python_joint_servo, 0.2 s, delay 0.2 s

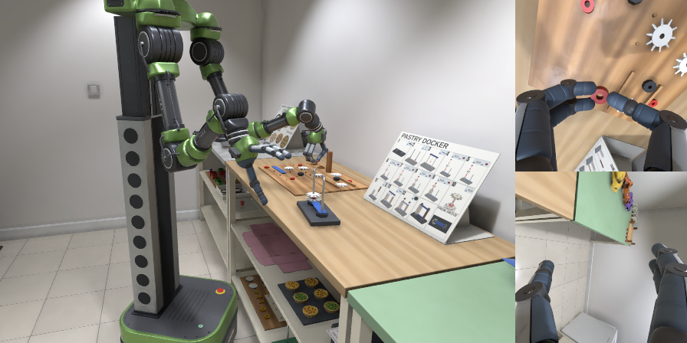R joints 35 9 121 0 -106 -1, 533 -537 227, 73 -51 -45, 37 -25 89, 126, tips 0 -75 146, 12 74 147, -12 74 147. L joints -14 19 96 -36 -94 -123, 596 156 107, 0 1 -100, 62 78 1, 12, tips 0 15 128, 12 -14 130, -12 -14 131. Torso joints 676. Base. Camera 691 -1395 482, -22 94 -26, 97 23 1
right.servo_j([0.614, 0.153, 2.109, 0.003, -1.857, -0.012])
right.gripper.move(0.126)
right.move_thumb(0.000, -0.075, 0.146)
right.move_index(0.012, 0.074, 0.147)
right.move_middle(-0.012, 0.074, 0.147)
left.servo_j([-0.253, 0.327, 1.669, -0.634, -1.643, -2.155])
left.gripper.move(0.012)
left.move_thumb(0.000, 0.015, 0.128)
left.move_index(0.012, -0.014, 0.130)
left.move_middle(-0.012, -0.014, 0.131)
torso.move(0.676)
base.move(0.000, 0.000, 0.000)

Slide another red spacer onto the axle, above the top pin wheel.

right.servo_j([0.615, 0.153, 2.109, 0.004, -1.857, -0.013])
left.servo_j([-0.462, 0.458, 1.578, -0.680, -1.730, -2.099])
left.gripper.move(0.000)
left.move_thumb(0.000, 0.012, 0.127)
left.move_index(0.012, -0.012, 0.129)
left.move_middle(-0.012, -0.012, 0.129)
